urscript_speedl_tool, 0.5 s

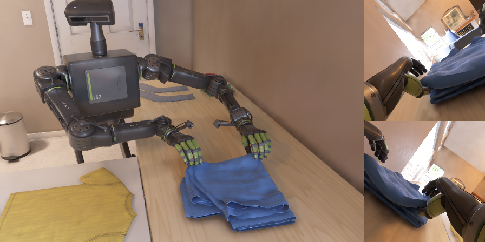R 35 566 902, 36 69 -63, 33 -73 -60, 43, tips 15 18 125, 21 75 125, 4 76 125, -12 75 121, -28 78 109. L 242 565 933, 12 70 -70, -12 72 69, 42, tips 15 -18 124, 21 -75 126, 4 -76 126, -12 -76 121, -27 -78 109. Base. Camera 1423, -1 41 91, 100 2 0

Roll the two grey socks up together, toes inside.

speedl(in_tool([-0.002, -0.003, -0.005, 0.00, 0.00, 0.00]), a=5) # right
rq_move(142) # right
set_thumb([0.000, 0.000, 0.000]) # right
set_index([0.000, 0.000, 0.000]) # right
set_middle([0.000, 0.000, 0.000]) # right
set_ring([0.000, 0.000, 0.000]) # right
set_little([0.000, 0.000, 0.000]) # right
speedl(in_tool([0.005, 0.004, -0.005, -0.01, 0.00, 0.00]), a=5) # left
rq_move(143) # left
set_thumb([0.000, 0.000, 0.000]) # left
set_index([0.000, 0.000, 0.000]) # left
set_middle([0.000, 0.000, 0.000]) # left
set_ring([0.000, 0.000, 0.000]) # left
set_little([0.000, 0.000, 0.000]) # left
set_base([0.000, 0.000, 0.000])
